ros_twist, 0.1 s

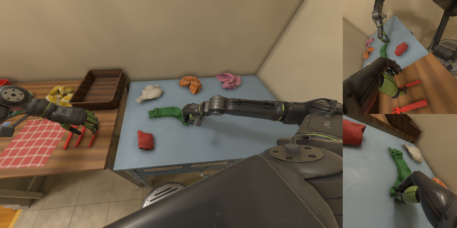R 403 -249 836, 2 2 -100, 90 44 3, 0, tips 15 40 125, 22 52 126, 3 50 126, -13 47 122, -28 49 109. L 455 212 933, -1 1 -100, 22 97 0, 44, tips 15 -17 124, 21 -76 126, 4 -76 125, -13 -77 122, -28 -79 109. Base. Head -22 52. Camera 91 -28 1374, 57 -23 -79, -37 -93 0

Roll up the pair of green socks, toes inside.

right_twist: {linear: {x: 0.001, y: -0.007, z: -0.013}, angular: {x: -0.04, y: 0.12, z: 0.01}}
right_gripper: {position: 0.000}
right_thumb: {thumb_x: 0.000, thumb_y: 0.000, thumb_z: 0.000}
right_index: {index_x: 0.000, index_y: 0.000, index_z: 0.000}
right_middle: {middle_x: 0.000, middle_y: 0.000, middle_z: 0.000}
right_ring: {ring_x: 0.000, ring_y: 0.000, ring_z: 0.000}
right_little: {little_x: 0.000, little_y: 0.000, little_z: 0.000}
left_twist: {linear: {x: 0.000, y: 0.000, z: 0.000}, angular: {x: 0.00, y: 0.00, z: 0.00}}
left_gripper: {position: 0.044}
left_thumb: {thumb_x: 0.000, thumb_y: 0.000, thumb_z: 0.000}
left_index: {index_x: 0.000, index_y: 0.000, index_z: 0.000}
left_middle: {middle_x: 0.000, middle_y: 0.000, middle_z: 0.000}
left_ring: {ring_x: 0.000, ring_y: 0.000, ring_z: 0.000}
left_little: {little_x: 0.000, little_y: 0.000, little_z: 0.000}
cmd_vel: {linear: {x: 0.000, y: 0.000}, angular: {z: 0.00}}
head: {pan: 0.00, tilt: 0.00}
